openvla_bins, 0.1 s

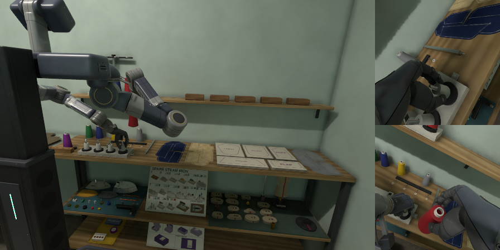R -303 -74 1068, -28 92 29, 14 -26 96, 31, tips 15 22 124, 23 68 125, 6 69 125, -11 43 56, -22 42 51. L -404 132 1192, 0 95 33, -60 26 -76, 20, tips 16 -28 124, 24 -63 125, 6 -63 126, -10 -43 56, -22 -42 51. Base. Camera 522, 3 -96 -27

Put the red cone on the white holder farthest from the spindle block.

128 128 128 128 128 128 42 128 128 128 128 128 128 128 128 128 128 128 128 128 128 128 128 129 128 128 128 128 12 128 128 128 128 128 128 128 128 128 128 128 128 128 128 128 128 128 128
